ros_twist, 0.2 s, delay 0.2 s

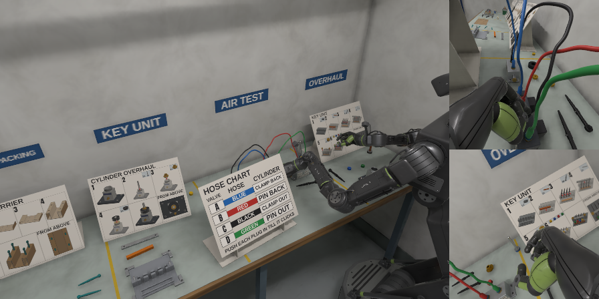R 515 -37 205, 65 57 -50, 65 -76 -2, 12, tips 17 28 107, 17 66 108, 6 44 74, -10 40 66, -21 39 60. L 643 314 95, 70 -7 -71, -10 -100 0, 0, tips 21 -44 80, 18 -46 124, 7 -43 75, -10 -40 66, -22 -39 60. Base. Camera -248 1278 1055, 69 -50 -52, -61 -79 -5

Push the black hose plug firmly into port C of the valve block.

right_twist: {linear: {x: 0.000, y: 0.000, z: 0.000}, angular: {x: 0.00, y: 0.00, z: 0.00}}
right_gripper: {position: 0.012}
right_thumb: {thumb_x: 0.000, thumb_y: 0.000, thumb_z: 0.000}
right_index: {index_x: 0.000, index_y: 0.000, index_z: 0.000}
right_middle: {middle_x: 0.000, middle_y: 0.000, middle_z: 0.000}
right_ring: {ring_x: 0.000, ring_y: 0.000, ring_z: 0.000}
right_little: {little_x: 0.000, little_y: 0.000, little_z: 0.000}
left_twist: {linear: {x: -0.010, y: 0.004, z: -0.014}, angular: {x: 0.00, y: 0.00, z: 0.00}}
left_gripper: {position: 0.000}
left_thumb: {thumb_x: 0.000, thumb_y: 0.000, thumb_z: 0.000}
left_index: {index_x: 0.000, index_y: 0.000, index_z: 0.000}
left_middle: {middle_x: 0.000, middle_y: 0.000, middle_z: 0.000}
left_ring: {ring_x: 0.000, ring_y: 0.000, ring_z: 0.000}
left_little: {little_x: 0.000, little_y: 0.000, little_z: 0.000}
cmd_vel: {linear: {x: 0.000, y: 0.000}, angular: {z: 0.00}}
